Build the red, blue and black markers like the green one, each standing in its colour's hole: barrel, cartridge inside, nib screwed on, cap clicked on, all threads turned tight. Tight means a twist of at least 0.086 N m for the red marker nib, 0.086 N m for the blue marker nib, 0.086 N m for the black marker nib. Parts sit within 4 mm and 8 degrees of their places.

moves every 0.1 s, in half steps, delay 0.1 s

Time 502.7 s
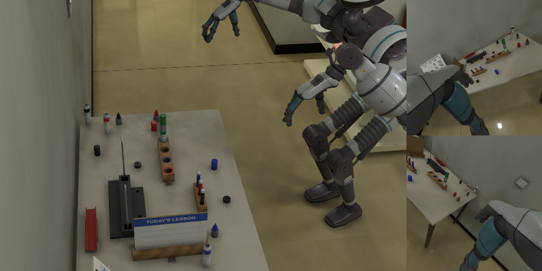C538 R535778784501600500408501460119t521486652i530630654m506630655e568772899 L602772633501600500592499540119t522514652i530370654m506370654e715781612

hold
B502501500
B507505500
B514510500
B521515500
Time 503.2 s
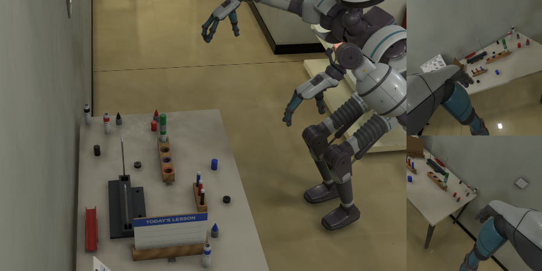C538 R533778781501600500408500460119t521486652i530630654m506630655e567772896 L599772629501600500592500540119t522514652i530370654m506370654e714781609

B527520500
B533524500
B539527500
B543530500
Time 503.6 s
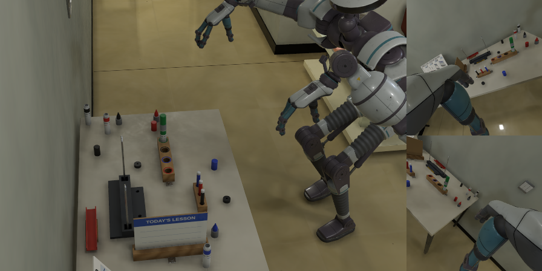C538 R523778764501600500408501460119t521486652i530630654m506630655e558772881 L590772613501600500591499540119t522514652i530370654m506370654e705781595

B546533500
B549535500
B551537501
B552537501
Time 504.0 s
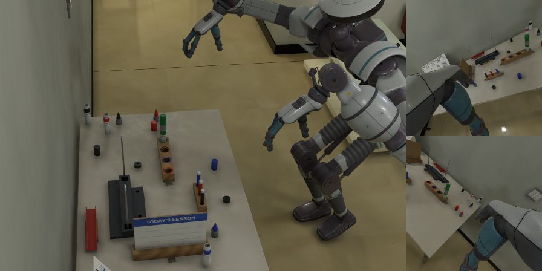C538 R511778744501600500408501460119t521486652i530630654m506630655e544772859 L578772593501600500591499540119t522514652i530370654m506370654e692781572

B552537500
B551536500
B549535500
B546533500
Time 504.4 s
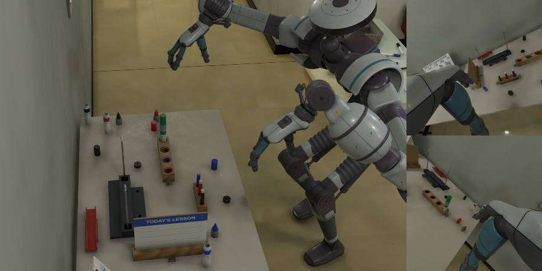C538 R496778717501600500408501460119t521486652i530630654m506630655e530772835 L562773566501600500591499540119t522514652i530370654m506370654e678781549

B542530500
B537527500
B532523500
B526518500
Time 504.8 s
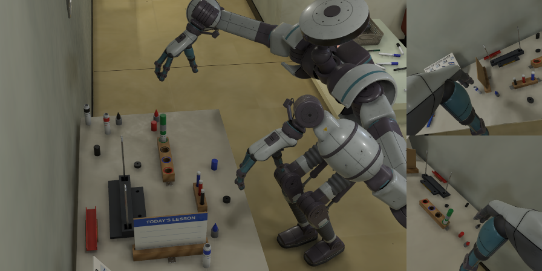C538 R487778702501600501408501460119t521486652i530630654m506630655e520772818 L553773551501600500591499540119t522514652i530370654m506370654e667781531

B520514500
B514510500
hold
hold
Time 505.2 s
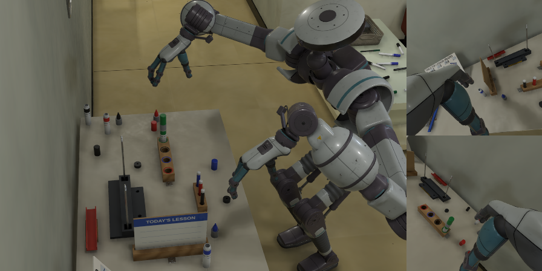C538 R483778695501600501408501460119t521486652i530630654m506630655e516772811 L549773544501600500591499540119t522514652i530370654m506370654e663781524

hold
hold
hold
hold
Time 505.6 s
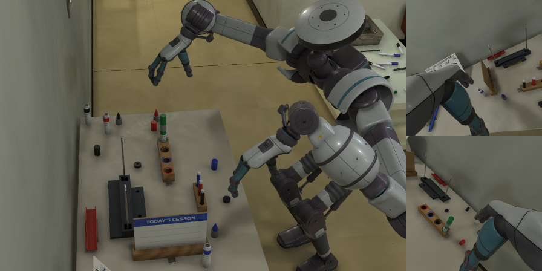C538 R483778696501600500408501460119t521486652i530630654m506630655e516772811 L550772545501600500591499540119t522514652i530370654m506370654e664781525

hold
hold
hold
E498509
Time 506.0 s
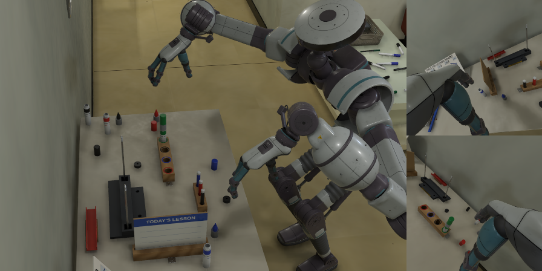C538 R483778696501600500408501460119t521486652i530630654m506630655e516772811 L550772545501600500591499540119t522514652i530370654m506370654e664781525

E494526
E491539
E491536
hold
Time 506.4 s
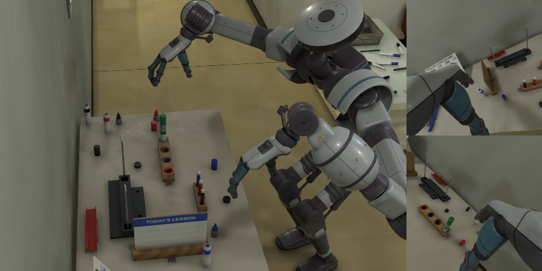C538 R483778696501600500408501460119t521486652i530630654m506630655e516772811 L550772545501600500591499540119t522514652i530370654m506370654e664781525

hold
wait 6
Li501500500m501500500
Li503500500m502500500
Lm503500500
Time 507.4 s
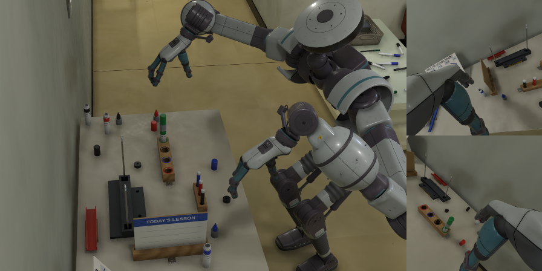C538 R483778696501600500408501460119t521486652i530630654m506630655e516772811 L550772545501600500591499540119t522514652i530371654m506370654e664781525

Li503500500
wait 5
Ri501500500m501500500
Ri503500500m502500500
Rm503500500
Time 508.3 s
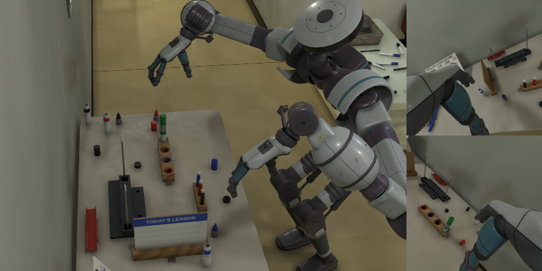C538 R483778696501600500408501460119t521486652i530629654m506630655e516772811 L550772545501600500591499540119t522514652i534371654m509370654e664781525

Ri503501500
hold
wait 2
R498500499i500497501 L499500502i500501500
R488496501500504500500t500503501i500494501m500496500 L490500513500504500500t500497501i500506501m500504500
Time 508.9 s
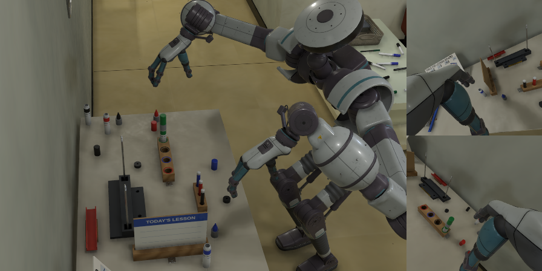C538 R483778696501600500408501460119t521486652i534630654m509630655e516772811 L550772545501600500591499540119t522514652i534371654m509370654e663781525

R476492505499510502500t500507501i500491501m500493500 L478504525500510500500t500493501i500510501m500507500
R463500505497520503500t500510501i500490500m500490500 L461522544500518500500t500490501i500511500m500510500
R454510506495530502500t500511501i500490500m500489500 L450542559500524500500t500489501i500511500m500511500
R444520508497534503500t500510500i500490500m500489500 L445554566500524500500t500490500i500510500m500511500
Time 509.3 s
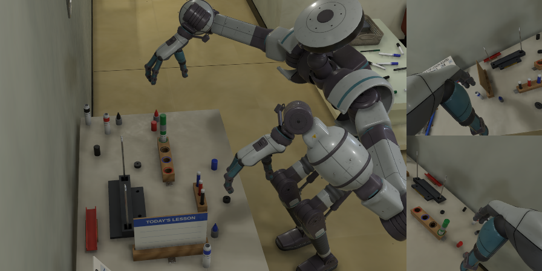C538 R477778697500600499404499471104t522495653i534618655m509622654e515773809 L544776552501600500595499531104t522505653i534383655m509378654e655785525

R440524508496536505500t500511500i500490500m500489500 L445556566500524500500t500489500i500510500m500511500
R437524510496536505500t500511500i500489500m500489500 L444556567502526501500t500489500i500511500m500511500
R437524510496536505500t500511500i500489500m500489500 L444554567501526503500t500489500i500511500m500511500
R437526510496536505500t500511500i500489500m500489500 L444556567499524502500t500489500i500511500m500511500e449534512
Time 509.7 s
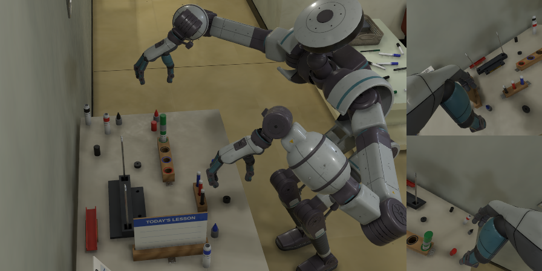C538 R462783699496600495400496501074t522510653i534604655m509606654e512775806 L530789568501600500599499510074t522490653i534398655m509394654e643794527

R435528509496536505500t500510500i500489500m500489500 L446556568500524500500t500490500i500511500m500511500
R435526509496536505500t500509500i500489500m500489500 L447554566502526501500t500491500i500511500m500511500
R435526509496536505500t500509500i500489500m500489500 L449554561502524501500t500491500i500511500m500511500
R435526509498536505500t500509500i500494500m500489500 L464546543501516503500t500491500i500511500m500511500
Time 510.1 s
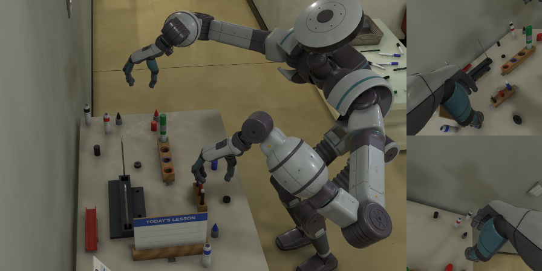C538 R450788701493600494403495524052t521520653i534591655m509594655e509778801 L520800581501600500600499494052t522480653i534410655m509406654e631801531

R438526508498536505500t500510500i500494500m500495500e485494474 L480534526501510503500t500490500i500505500m500511500
R438526508495538507500t500499500i500499500m500499500e487474479 L492516509t500490500i500506500m500505500
R437524509495538507500t500507499i499494499m500496499e486466477 L499504502t500490500m500505500
R437526510496536505500t500501500i500499500m500498500e484474471 Lt500497499i500504499m500502499
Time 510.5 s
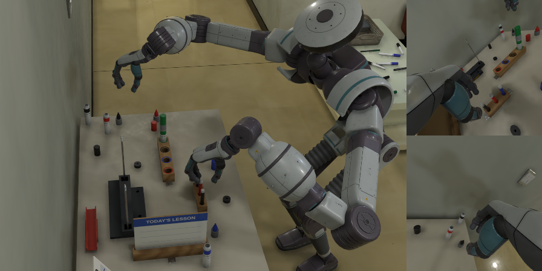C538 R435794703488599493414493550038t521527654i534585655m509587655e506774795 L516806586500600500599500487030t522469654i534419655m509417655e629804532

R435526509496536505500t500502500i500499500m500499500e482478466 Lt501488497i499508498m500509498
R436526507496536505500t501511498i500496499m500495499e482480462 Lt500499500i500501500m500502500
R436524507496536505500t500502500i500501500m501500500e483476460 L500500500t500495499i500501500m500501500
R436524507496536505500e484478458 Lt500488497i499504499m500504498
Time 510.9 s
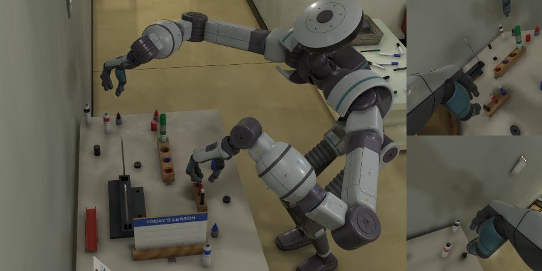C538 R421799705484598494431493572027t522534653i533581654m509583654e502769787 L516806586500600500599500487018t522461652i533424654m509423654e629804532

R437526510496536505500m500502501e481478453 Lt499502501i500498501m500499501
R440524507496536505500e481486448
R446524505498532505500e483490449 Li501495501
R455524502498520504500e487486459
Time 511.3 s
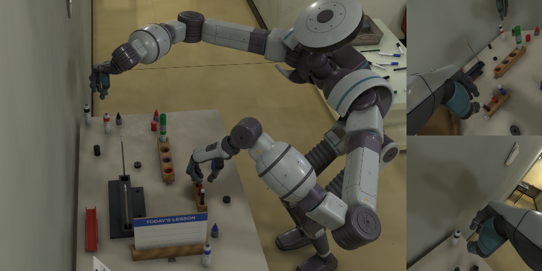C538 R408805707480598496453494588031t521532653i533584655m509584655e498766776 L516806586500600500599500487019t521461653i533422655m509422655e629804532

R467520501499510502500e492490473
R482512501
hold
hold
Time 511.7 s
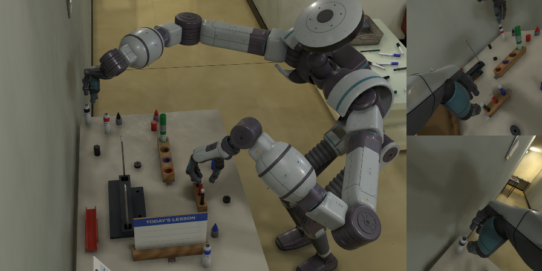C538 R402808707478598497460494591032t521532653i533584655m509584655e498765773 L516806586500600500599500487022t521463653i534421655m509421655e629804532

hold
hold
hold
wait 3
R486504496
